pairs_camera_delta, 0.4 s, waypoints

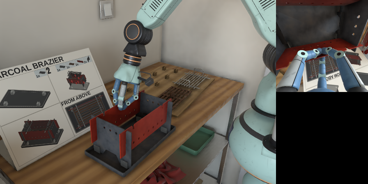R -58 48 832, -24 95 22, -91 -14 -39, 0, tips 0 -7 145, 6 2 145, -8 5 146. Base. Camera 525, 1 -90 -43

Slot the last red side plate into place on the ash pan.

position x=+1 y=-1 z=-1 grip=+23 thumb thumb_x=+0 thumb_y=-16 thumb_z=+1 index index_x=+16 index_y=+10 index_z=+1 middle middle_x=-15 middle_y=+8 middle_z=+0
